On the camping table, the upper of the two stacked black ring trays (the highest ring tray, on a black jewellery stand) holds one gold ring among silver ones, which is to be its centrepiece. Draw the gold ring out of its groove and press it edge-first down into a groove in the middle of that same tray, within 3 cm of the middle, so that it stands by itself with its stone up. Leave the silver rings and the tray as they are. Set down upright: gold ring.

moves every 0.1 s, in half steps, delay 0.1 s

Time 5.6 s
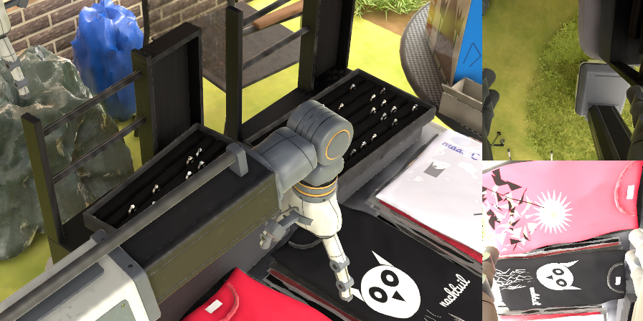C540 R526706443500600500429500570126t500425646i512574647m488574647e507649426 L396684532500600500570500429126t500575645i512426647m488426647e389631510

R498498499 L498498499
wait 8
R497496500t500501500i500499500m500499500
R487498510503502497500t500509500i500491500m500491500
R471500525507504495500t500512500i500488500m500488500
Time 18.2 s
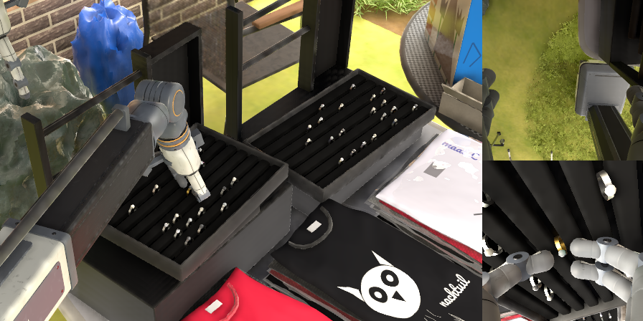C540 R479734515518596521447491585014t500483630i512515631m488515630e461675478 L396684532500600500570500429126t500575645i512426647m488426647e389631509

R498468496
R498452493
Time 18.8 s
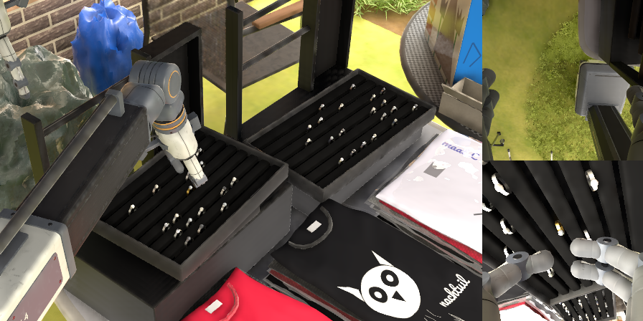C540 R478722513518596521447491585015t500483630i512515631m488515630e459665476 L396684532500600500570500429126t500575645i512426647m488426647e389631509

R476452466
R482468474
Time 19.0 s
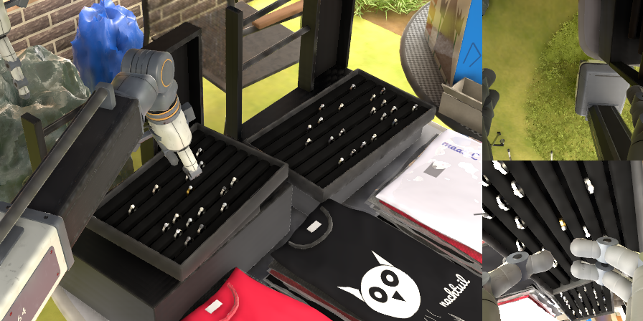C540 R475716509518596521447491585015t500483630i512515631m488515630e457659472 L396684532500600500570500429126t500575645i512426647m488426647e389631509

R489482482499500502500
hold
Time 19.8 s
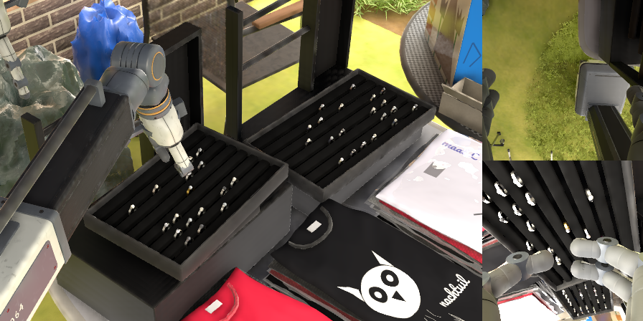C540 R473711506518596521447491585015t500483630i512515631m488515630e455656469 L396684532500600500570500429126t500575645i512426647m488426647e389631509

hold
hold
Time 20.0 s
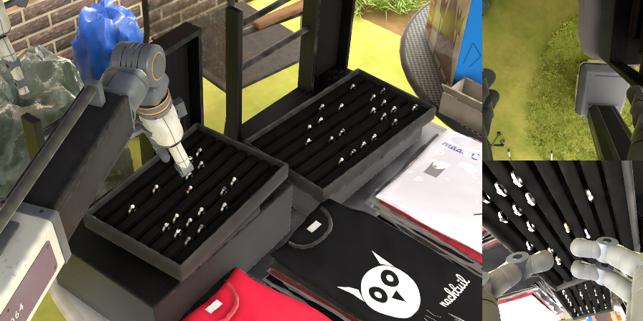C540 R473712506518596521447491585015t500483630i512515631m488515630e455656469 L396684532500600500570500429126t500575645i512426647m488426647e389631509

hold
hold
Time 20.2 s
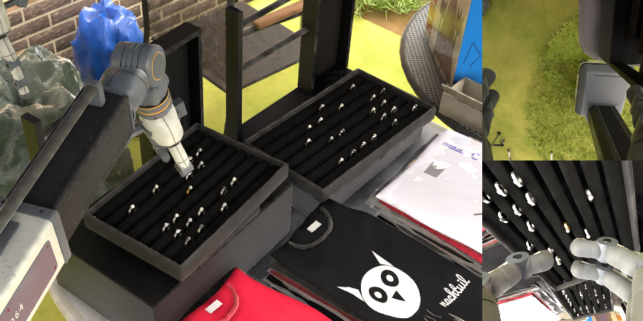C540 R473712506518596521447491585015t500483630i512515631m488515630e455656469 L396684532500600500570500429126t500575645i512426647m488426647e389631509

hold
hold
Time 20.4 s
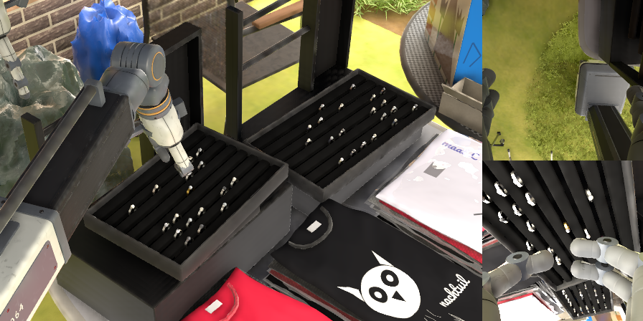C540 R473712506518596521447491585015t500483630i512515631m488515630e455656469 L396684532500600500570500429126t500575645i512426647m488426647e389631509

hold
hold
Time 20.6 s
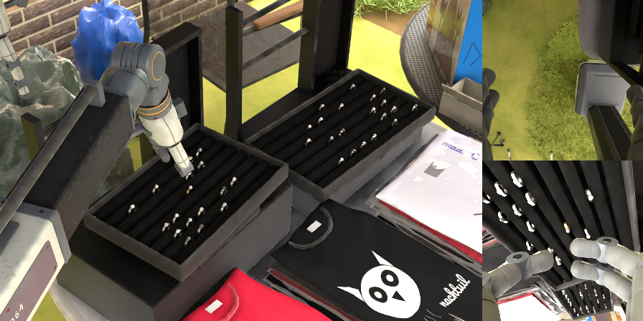C540 R473712506518596521447491585015t500483630i512515631m488515630e455656469 L396684532500600500570500429126t500575645i512426647m488426647e389631509

hold
hold
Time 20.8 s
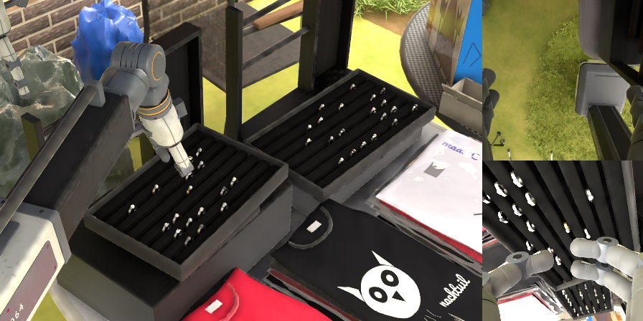C540 R473712506518596521447491585015t500483630i512515631m488515630e455656469 L396684532500600500570500429126t500575645i512426647m488426647e389631509

done
